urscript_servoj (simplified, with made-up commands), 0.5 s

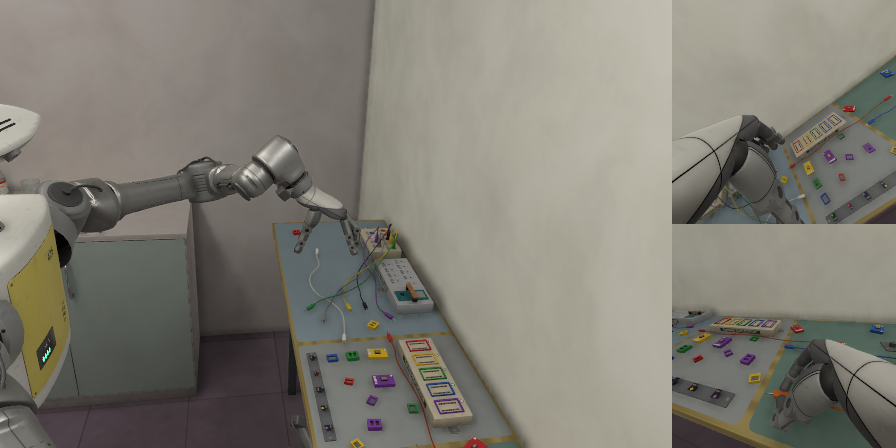R joints 53 55 -70 93 -124 24 -107, 640 -102 37, -1 61 -79, 100 2 0, 0, tips 18 39 122, 19 60 123, 7 48 68, -11 47 60. L joints 62 60 -39 124 59 -97 66, 636 224 334, 0 0 -100, -100 0 0, 104, tips 9 10 133, 25 -112 135, 7 -113 135, -11 -113 131. Torso joints 748. Base. Camera 445 -836 901, 18 89 -42, 98 -17 5
right: servoj([0.9233, 0.9622, -1.2271, 1.6166, -2.1652, 0.4145, -1.8697])
right: rq_move(255)
right: set_thumb([0.018, 0.039, 0.122])
right: set_index([0.019, 0.060, 0.123])
right: set_middle([0.007, 0.048, 0.068])
right: set_ring([-0.011, 0.047, 0.060])
left: servoj([1.0905, 1.0429, -0.6878, 2.1603, 1.0270, -1.6927, 1.1496])
left: rq_move(0)
left: set_thumb([0.009, 0.010, 0.133])
left: set_index([0.025, -0.112, 0.135])
left: set_middle([0.007, -0.113, 0.135])
left: set_ring([-0.011, -0.113, 0.131])
set_torso([0.748])
set_base([0.000, 0.000, 0.0000])

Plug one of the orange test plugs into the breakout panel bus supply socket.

right: servoj([0.9216, 0.9927, -1.1997, 1.6549, -2.1770, 0.4330, -1.8460])
right: set_thumb([0.019, 0.048, 0.118])
right: set_index([0.021, 0.050, 0.119])
right: set_middle([0.007, 0.049, 0.068])
left: servoj([1.0904, 1.0431, -0.6876, 2.1620, 1.0269, -1.6933, 1.1507])
set_base([0.000, 0.000, -0.0003])
